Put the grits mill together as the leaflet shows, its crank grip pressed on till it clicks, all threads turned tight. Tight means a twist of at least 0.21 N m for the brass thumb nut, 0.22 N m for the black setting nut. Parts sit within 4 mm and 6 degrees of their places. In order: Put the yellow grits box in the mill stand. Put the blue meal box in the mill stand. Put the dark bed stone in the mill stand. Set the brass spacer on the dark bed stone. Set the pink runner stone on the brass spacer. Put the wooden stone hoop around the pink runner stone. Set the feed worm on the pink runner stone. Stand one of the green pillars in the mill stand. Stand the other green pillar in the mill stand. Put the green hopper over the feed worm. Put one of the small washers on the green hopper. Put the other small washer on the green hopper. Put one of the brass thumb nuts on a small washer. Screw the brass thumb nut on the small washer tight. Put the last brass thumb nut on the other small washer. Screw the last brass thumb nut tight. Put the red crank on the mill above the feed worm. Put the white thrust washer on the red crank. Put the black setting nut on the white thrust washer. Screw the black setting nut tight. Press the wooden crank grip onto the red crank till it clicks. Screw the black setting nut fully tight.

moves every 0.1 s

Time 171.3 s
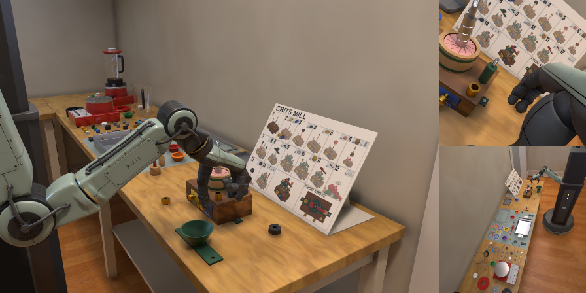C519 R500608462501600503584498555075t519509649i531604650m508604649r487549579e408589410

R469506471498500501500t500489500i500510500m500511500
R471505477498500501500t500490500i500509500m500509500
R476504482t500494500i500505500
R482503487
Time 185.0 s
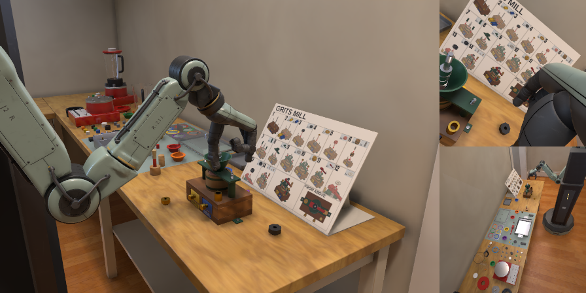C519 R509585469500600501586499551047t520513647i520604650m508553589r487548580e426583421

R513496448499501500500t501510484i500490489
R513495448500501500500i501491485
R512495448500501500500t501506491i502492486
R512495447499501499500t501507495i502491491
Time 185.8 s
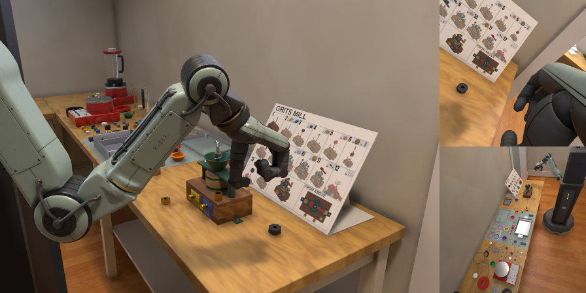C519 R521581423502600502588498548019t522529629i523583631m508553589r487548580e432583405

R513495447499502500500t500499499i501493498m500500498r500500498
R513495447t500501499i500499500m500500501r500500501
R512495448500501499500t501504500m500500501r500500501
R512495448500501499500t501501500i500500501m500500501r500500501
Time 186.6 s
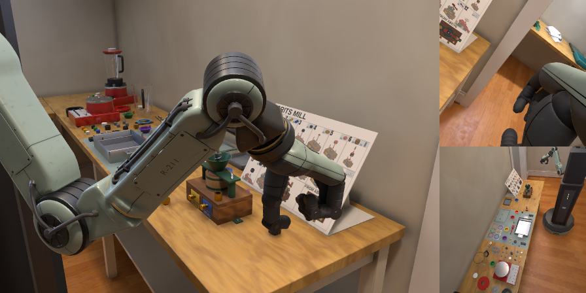C519 R532577377502600502589497545016t523531629i523581630m508552590r487548579e444575384

R512494448
R512495447
R512495447499501499500
R512495448499502499500
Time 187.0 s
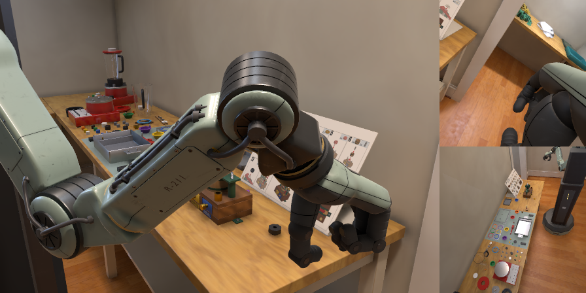C519 R538575354503600502590496543016t523532628i523581630m508552590r487548580e449568372

R512494448
R512494448500502499500
R512495449
R511496453
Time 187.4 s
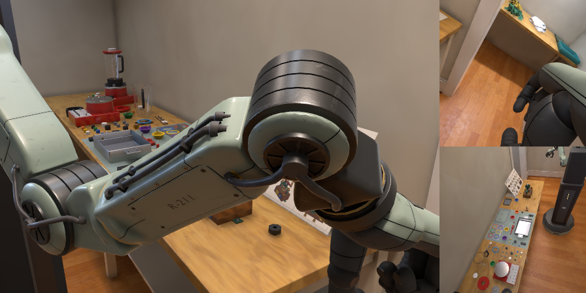C519 R544573332504600503591495542016t523532628i523581630m508552590r487548580e454558359

R510495459499501499500
R508496467
R506497476499501499500
R504499486
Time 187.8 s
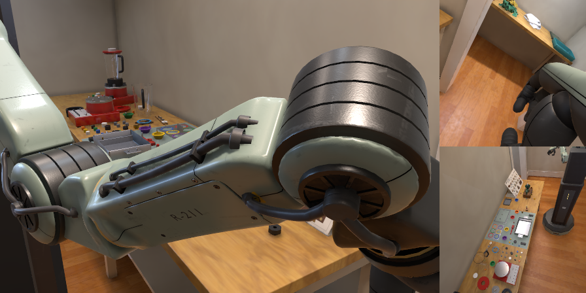C519 R547571318504600503591495541016t523532628i523581630m508552590r487548580e457548351

R502499495
hold
hold
hold
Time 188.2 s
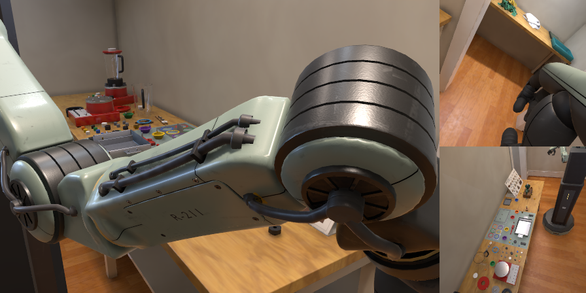C519 R547571318505600502591495541016t523532628i523581630m508552590r487548580e458547350

hold
hold
B498500500
B493500499
R499500500 B488500499
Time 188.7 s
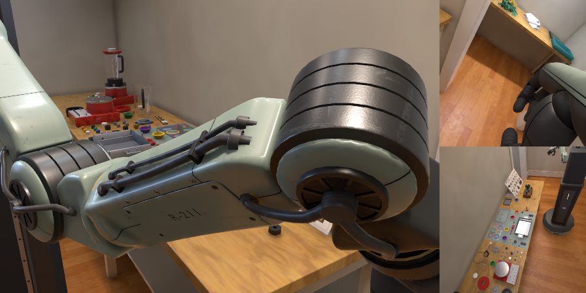C519 R546571319505600502591495541016t523532628i523581630m508552590r487548580e457547351

B483500499
B479500499
B474500498
B470500498
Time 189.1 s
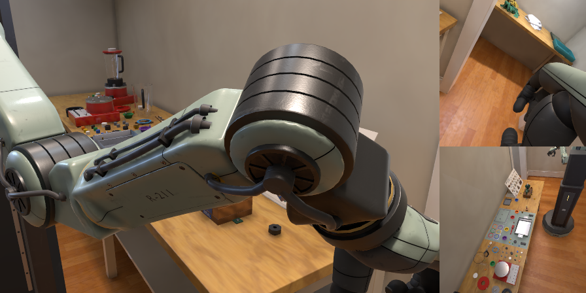C519 R540571326505600502591495540016t523532628i523581630m508552590r487548580e452547358

B465500498
B461500497
B458500497
B455500497
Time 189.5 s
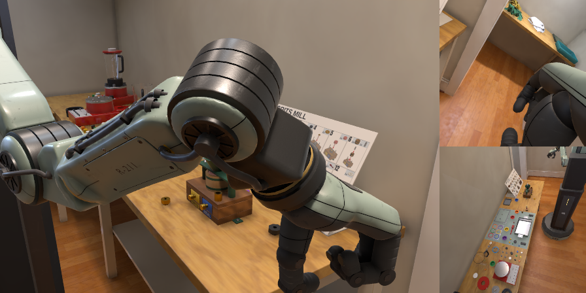C519 R530571340505600502592495540016t523532628i523581630m508552590r487548580e442547372

B451500497
B447500496
B444500496
B442500496
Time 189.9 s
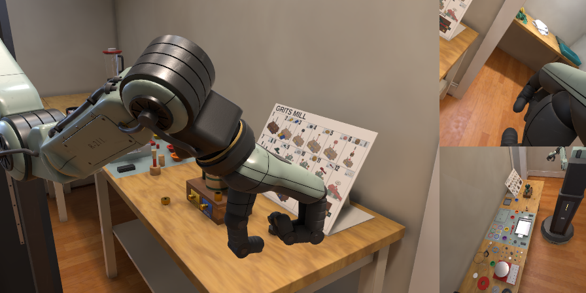C519 R517571359505600502592495539016t523532628i523581630m508552590r487548580e430547391

B440500496
B438500495
B436501495
B435501495
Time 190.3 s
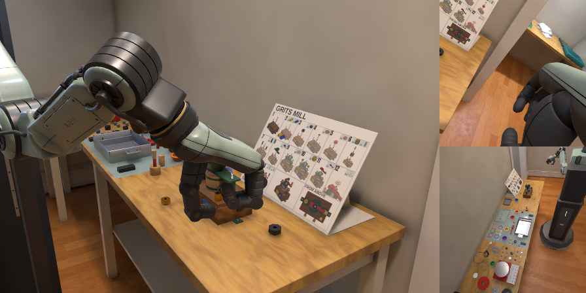C519 R501571380505600502593495537016t523532628i523581630m508552590r487548580e415547413

B434500497
B434500498
B434500496
B434500495
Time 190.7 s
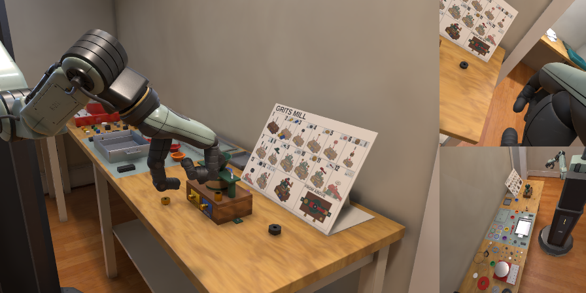C519 R486571404505600502593495536016t523532628i523581630m508552590r487548580e399547438

B434500495
B435501495
B437501495
B439500497
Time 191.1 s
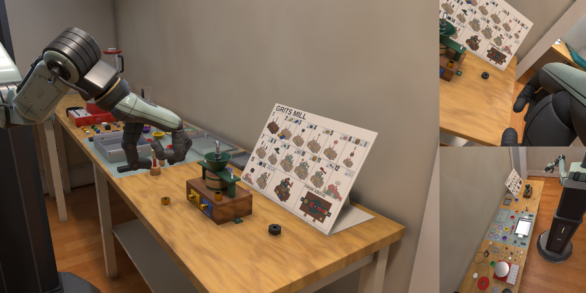C519 R470571426505600502594495535016t523532628i523581630m508552590r487548580e384547461

B440500498
B442500497
B445500496
B448500496
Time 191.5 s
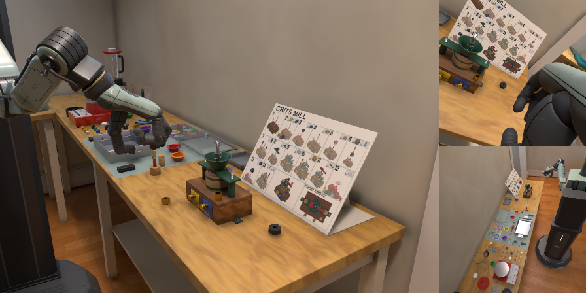C519 R457571447505600501594495534016t523532628i523581630m508552590r487548580e372547483

B451500496
B454500497
B458500497
B462500497
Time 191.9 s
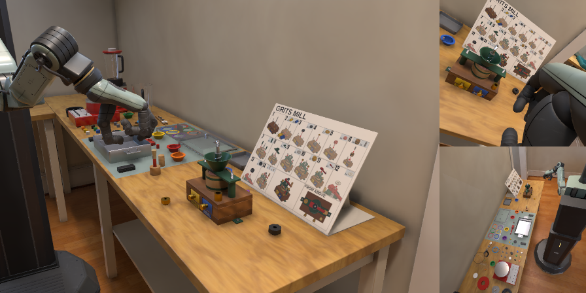C519 R447571463505600501594495533016t523532628i523581630m508552590r487548580e361547501

B466500498
B470500498
B475500498
B480500498
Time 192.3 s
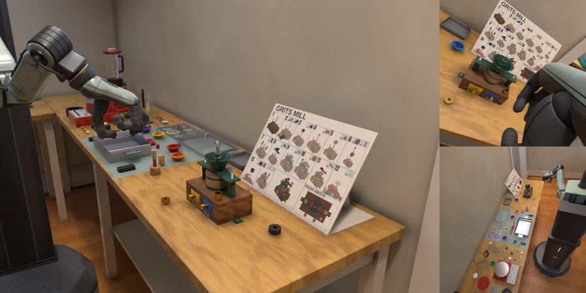C519 R440571473505600501594495532016t523532628i523581630m508552590r487548580e354547512

B484500499
B489500500
B494500500
B498500501
